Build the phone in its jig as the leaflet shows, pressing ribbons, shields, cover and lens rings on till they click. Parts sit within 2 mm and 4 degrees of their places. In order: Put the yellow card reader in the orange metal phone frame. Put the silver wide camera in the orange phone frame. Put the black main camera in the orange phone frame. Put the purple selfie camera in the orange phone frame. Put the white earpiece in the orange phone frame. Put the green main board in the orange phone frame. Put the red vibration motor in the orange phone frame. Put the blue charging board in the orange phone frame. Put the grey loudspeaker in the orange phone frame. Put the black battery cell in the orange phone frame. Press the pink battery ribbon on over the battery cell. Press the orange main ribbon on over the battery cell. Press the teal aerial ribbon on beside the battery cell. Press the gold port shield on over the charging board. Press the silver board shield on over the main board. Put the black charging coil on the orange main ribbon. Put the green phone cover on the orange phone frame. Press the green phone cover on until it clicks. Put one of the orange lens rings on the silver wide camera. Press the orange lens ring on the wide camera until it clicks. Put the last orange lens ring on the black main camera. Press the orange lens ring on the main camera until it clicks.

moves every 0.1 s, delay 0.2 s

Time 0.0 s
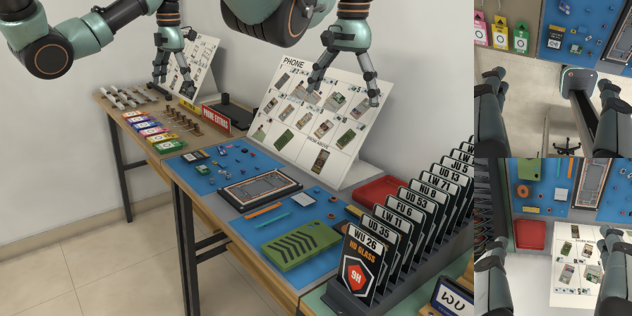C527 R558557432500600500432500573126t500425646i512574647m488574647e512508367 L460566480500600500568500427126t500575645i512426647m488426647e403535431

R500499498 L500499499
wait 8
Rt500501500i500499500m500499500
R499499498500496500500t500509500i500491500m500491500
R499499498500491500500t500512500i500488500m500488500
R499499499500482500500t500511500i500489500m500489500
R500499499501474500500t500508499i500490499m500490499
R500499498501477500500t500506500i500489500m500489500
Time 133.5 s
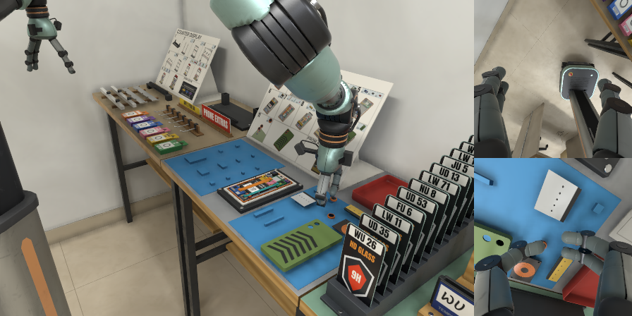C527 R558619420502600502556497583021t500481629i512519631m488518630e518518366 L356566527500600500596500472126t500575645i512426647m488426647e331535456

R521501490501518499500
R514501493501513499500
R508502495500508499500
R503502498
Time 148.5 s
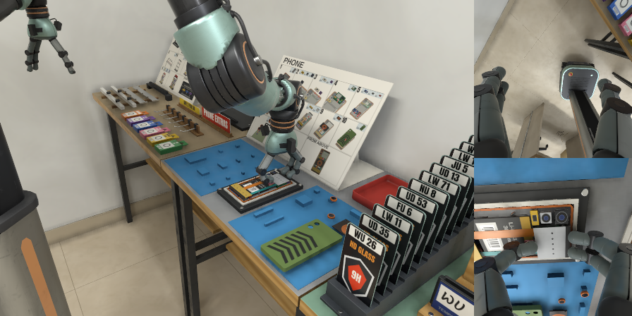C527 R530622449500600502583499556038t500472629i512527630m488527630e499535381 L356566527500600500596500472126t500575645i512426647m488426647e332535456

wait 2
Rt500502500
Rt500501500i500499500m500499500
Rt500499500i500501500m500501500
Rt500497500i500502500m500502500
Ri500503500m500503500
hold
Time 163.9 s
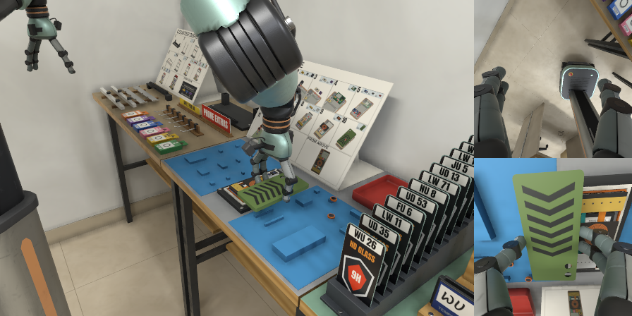C527 R522613432500600500445500583073t500453646i512543645m488543644e503526359 L356566527500600500596500472126t500575645i512426647m488426647e332535456

R490503525
R494503514
R497502506
R500501501
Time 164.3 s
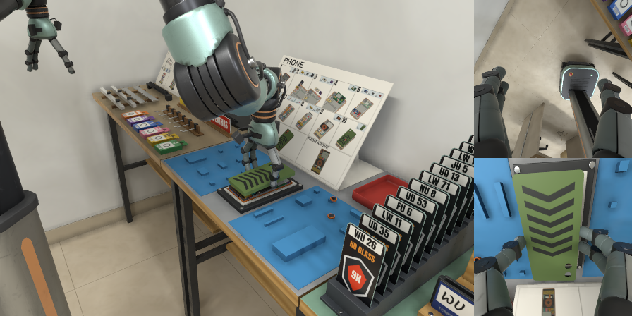C527 R517614443500600500444500583073t500453646i512543645m488543644e495534370 L356566527500600500596500472126t500575645i512426647m488426647e331535456

hold
R500500499
hold
hold
R499504500498500501500
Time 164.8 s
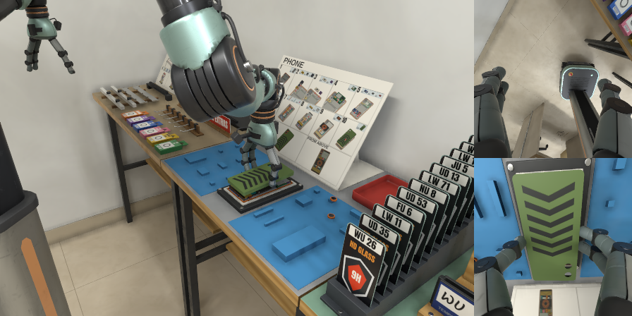C527 R517615444501600500444500583073t500453646i512543645m488543644e495535370 L356566527500600500596500472126t500575645i512426647m488426647e331535456

R499509501496500502500
R499510501496500501500
R499507500497500501500
R499505499
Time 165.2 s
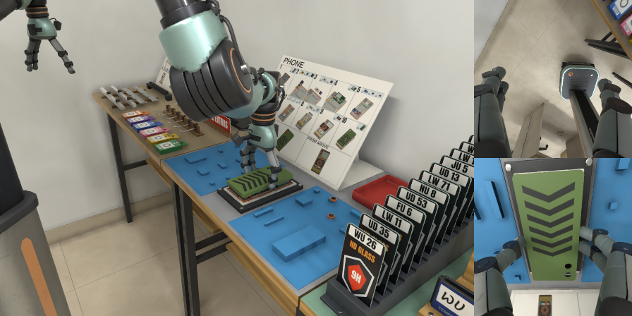C527 R517618444499600496444503583073t500453646i512543645m488543644e493536374 L356566527500600500596500472126t500575645i512426647m488426647e331535456

R499504499
hold
hold
hold
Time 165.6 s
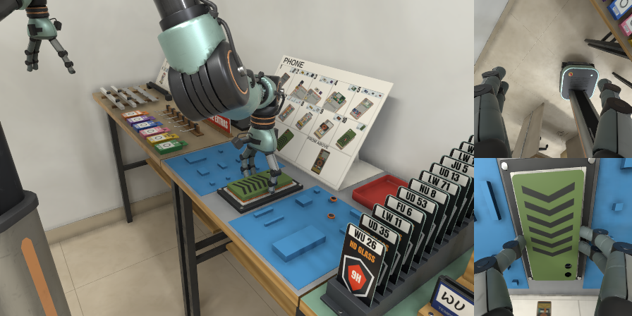C527 R517620444498600495444503583073t500453646i512543645m488543644e492537376 L356566527500600500596500472126t500575645i512426647m488426647e331535456

Rt500502500i500498500m500498500
Rt500501500i500500501m500500501
Rt500498500i500502501m500502502
Rt500497500i500503501m500503502
hold
Ri500503501m500503501
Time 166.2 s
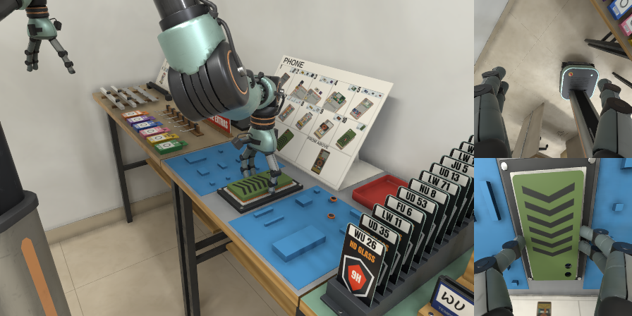C527 R517620444498600495444503583078t500451646i512545646m488546646e492537376 L356566527500600500596500472126t500575645i512426647m488426647e331535456

Rt500501500
Rt500501500i500502500
R500498500
R500496500
R498492502
R495487507501500499500
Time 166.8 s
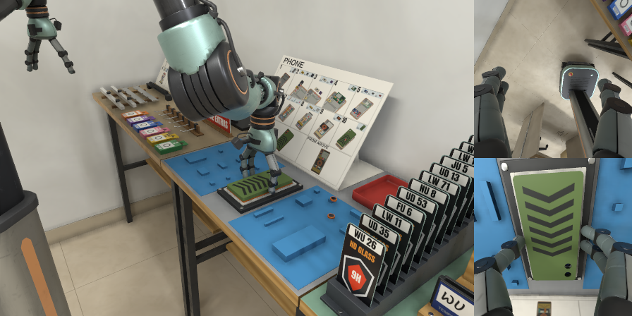C527 R517619444498600495444503583081t500451646i512548647m488548647e493537376 L356566527500600500596500472126t500575645i512426647m488426647e331535456

R489488515503500499500
R483493522504500499500
R484499521503500499500
R489501515502500499500
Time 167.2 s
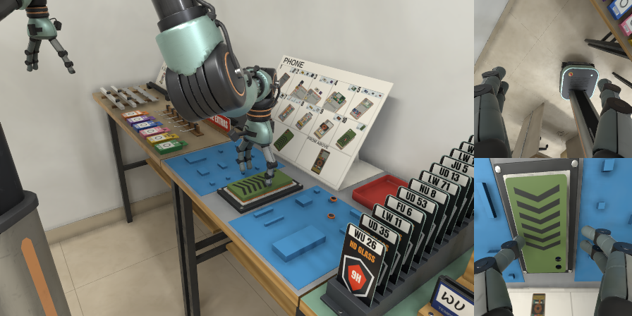C527 R513615450499600498444501583081t500451646i512548647m488548647e490538378 L356566527500600500596500472126t500575645i512426647m488426647e331535456

R496505506
R499509501
R500511498
R500513498
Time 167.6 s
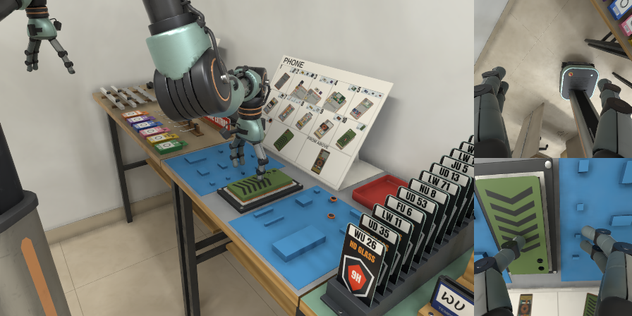C527 R510617454500600499445501583081t500450645i512548647m488548647e486540381 L356566527500600500596500472126t500575645i512426647m488426647e331534456

R500514498
hold
R501509496t500503501
R501502496
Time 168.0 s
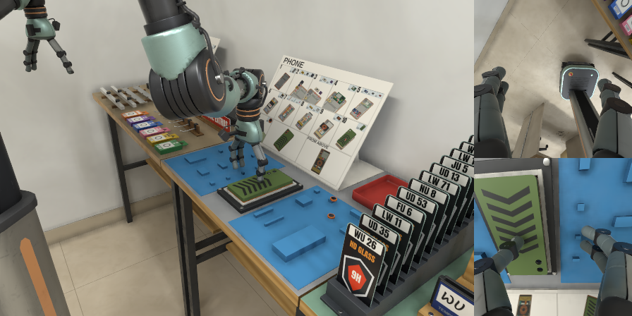C527 R510618455503600497445504583083t500448644i512548647m488548647e485540384 L355566527500600500596500472126t500575645i512426647m488426647e332534456

R501496496t500504502
R500492497t500504502
R500492498
R499495498t500500499
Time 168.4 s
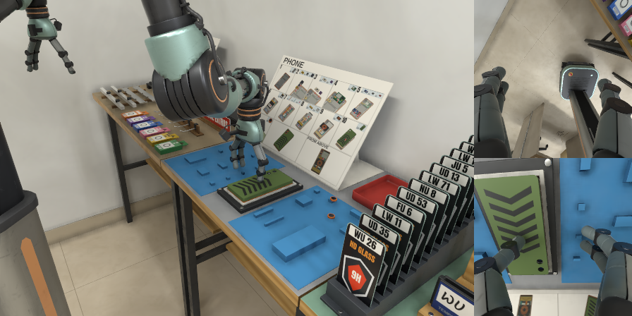C527 R510617454501600498445502583079t500452646i512548647m488548647e486540381 L356566527500600500596500472126t500575645i512426647m488426647e332535456

R499497499t500498499
hold
hold
hold
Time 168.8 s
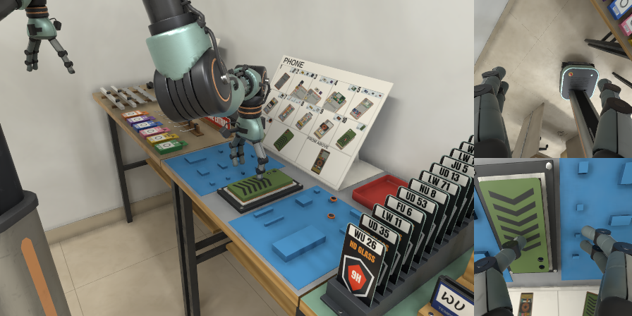C527 R510615454500600499444501583080t500451646i512548647m488548647e486540380 L356566527500600500596500472126t500575645i512426647m488426647e331535456

hold
R501500499
hold
hold
hold
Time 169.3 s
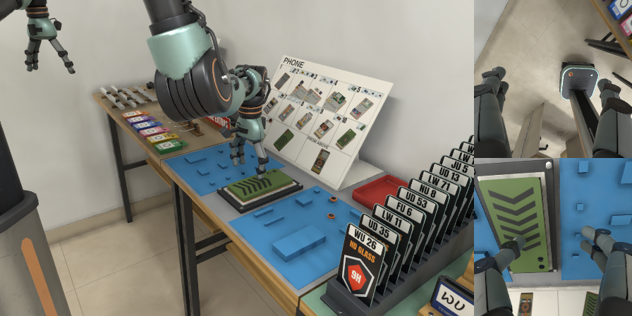C527 R510616454500600499444500583080t500451646i512548647m488548647e487540380 L356566527500600500596500472126t500575645i512426647m488426647e331535456

R501496498t500507495i500492494m500492494
R506494496500501500500t500512490i500488490m500488490
R519494490500503500500t500511489i500487485m500487485
R533495483500505500500t500512488i500488489m500488489
R547497475500507500500t500509493i500489494m500489494
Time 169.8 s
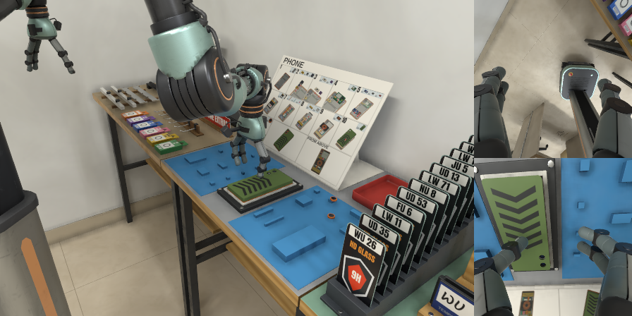C527 R512614453500600500445500584061t500460639i512538639m488538640e490538379 L356566527500600500596500472126t500575645i512426647m488426647e331535456

R554500472500508500500t500506496i500490498m500490498
R559501470501508500500t500503498i500488499m500489499
R558502471501508500500t500503499i500494499m500494499
R554504472500508500500t500505500i500495500m500495500
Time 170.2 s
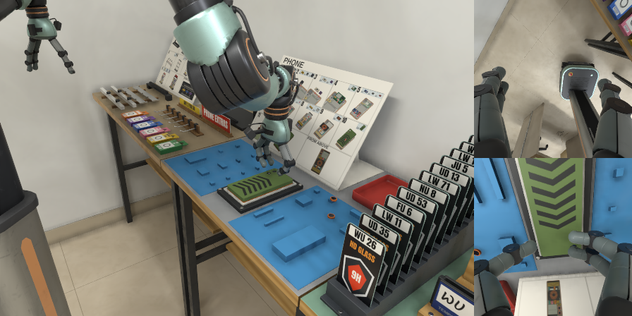C527 R532614444500600499454501589037t500471630i512525631m488525631e506529373 L356566527500600500596500472126t500575645i512426647m488426647e331535456

R550505475500508500500t500508501i500497500m500496500
R541507479500506499500t500505500i500497500
R531508484500505499500t500504500
R519509489t500504500
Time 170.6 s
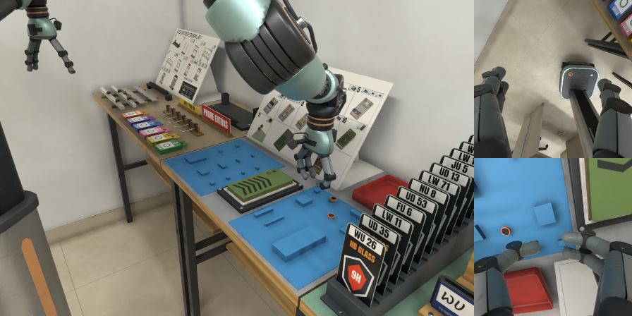C527 R554616433499600500464500593024t500477630i512518631m488518631e516522373 L356566527500600500596500472126t500575645i512426647m488426647e331534456

R510509494t500499500
R503507497t500501499i500498499m500498499
R501503499t500502500i500499500m500499500
Rt500503499m500499499
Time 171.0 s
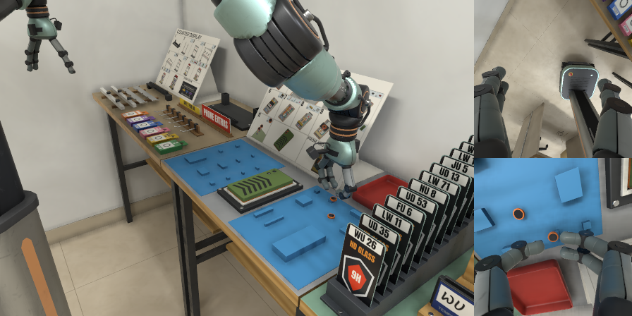C527 R562620429500600500467500595020t500480630i512517630m488517631e516523377 L356566527500600500596500472126t500575645i512426647m488426647e331535456

R499499499500501500500t500503499i500499499m500499499
Rt500501500i500501500m500501500
hold
Rt500500501i500501501
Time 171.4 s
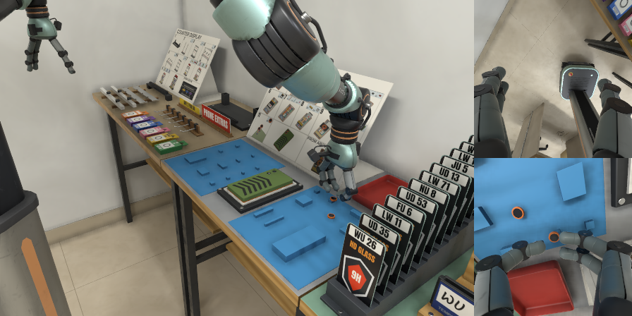C527 R562621429500600500468500595016t500482628i512516630m488515630e516523377 L356566527500600500596500472126t500575645i512426647m488426647e331535456

hold
hold
R498499499
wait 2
R499498500
hold
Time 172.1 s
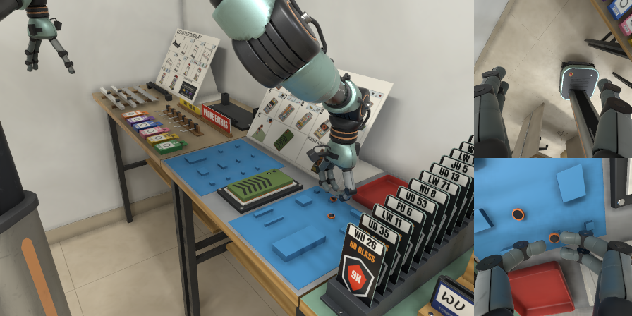C527 R562621429500600500468500595017t500482629i512517631m488516630e516523377 L356566527500600500596500472126t500575645i512426647m488426647e331535456

R500501500
R500505499
R499507500
R498507500
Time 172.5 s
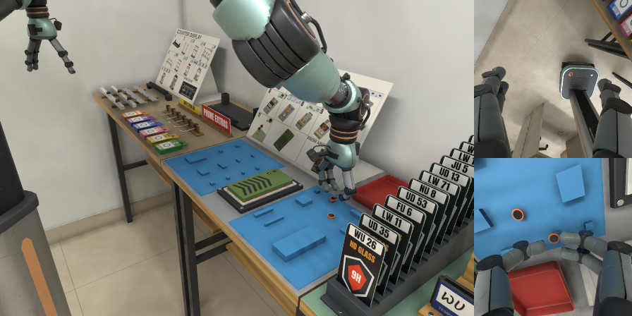C527 R562621429500600500468500595017t500482629i512517631m488516630e516524378 L356566527500600500596500472126t500575645i512426647m488426647e331535456

R499504500
R500502499
R500501499
hold
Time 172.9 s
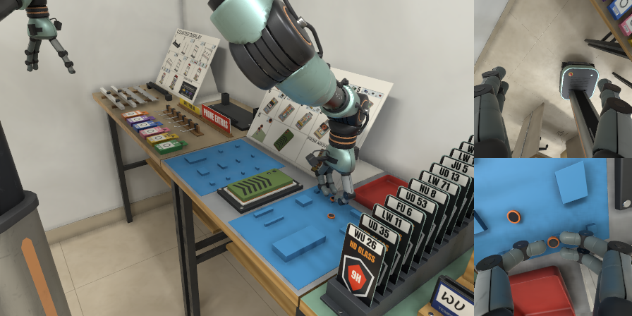C527 R562624429500600500468500595017t500482629i512517631m488516630e515525380 L356566527500600500596500472126t500575645i512426647m488426647e331535456

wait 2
Rt500505500i500495500m500496500
hold
Rt500505500i500495500m500496500
Rt500503500i500495500m500496500
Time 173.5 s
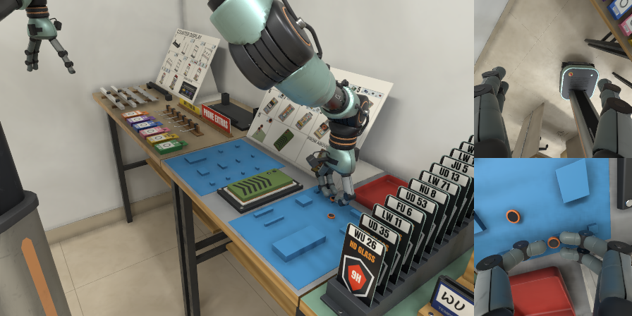C527 R562624429500600500468500595013t500485629i512515631m488515630e515525380 L356566527500600500596500472126t500575645i512426647m488426647e331535456

Rt500503500i500495500m500496500
Rt500500499i500499499m500499500
Rt500501498i500499498m500499499
hold
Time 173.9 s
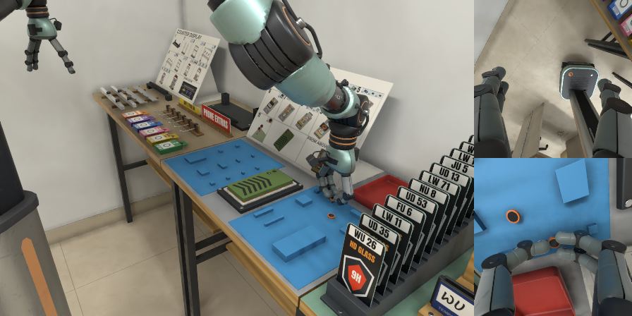C527 R562624429500600500468500595007t500487630i512511632m488512631e515525380 L356566527500600500596500472126t500575645i512426647m488426647e331535456

R499498499
R499495499
R496489502
R490482506
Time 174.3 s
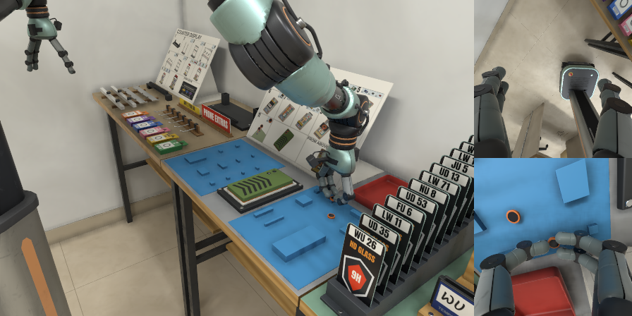C527 R562624429500600500468500595008t500487629i512511630m488512630e515525379 L356566527500600500596500472126t500575645i512426647m488426647e331535456

R476479516
R460483526
R447488535
R442492539
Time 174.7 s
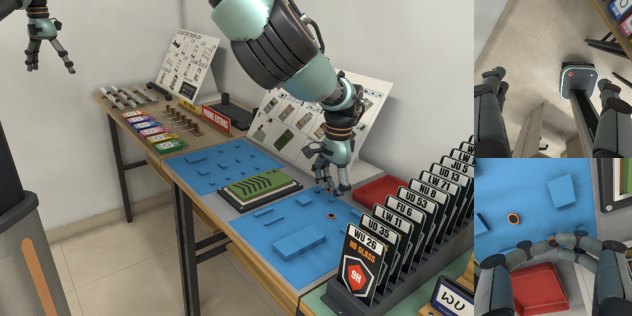C527 R555618434500600500468500595008t500487629i512511630m488512630e514525375 L356566526500600500596500472126t500575645i512426647m488426647e331535456

R446496537
R454499532
R465501523
R476501515
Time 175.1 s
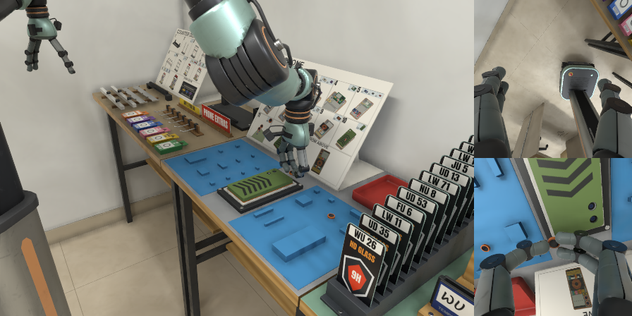C527 R533615449500600500468500595008t500487629i512511630m488512630e501534380 L356566527500600500596500472126t500575645i512426647m488426647e332535456

R485502509
R493502504
hold
hold
